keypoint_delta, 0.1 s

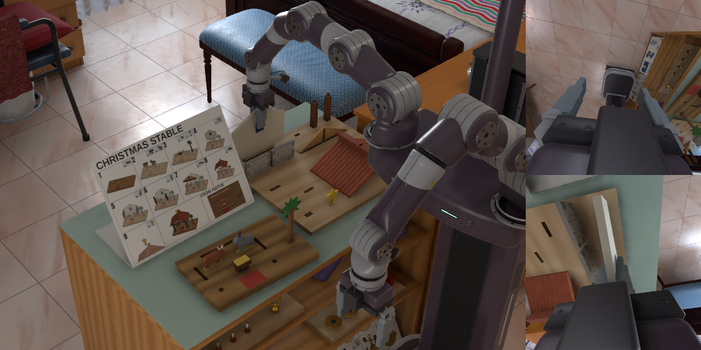R -15 1388 2027, -1 100 0, -64 -1 77, 14. L 197 1230 1091, 0 100 0, -66 0 75, 94. Base. Camera 1523, 0 62 79, 100 0 0

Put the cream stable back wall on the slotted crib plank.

R501464500490499510508499489 L501500499499500501499500501 B500500500
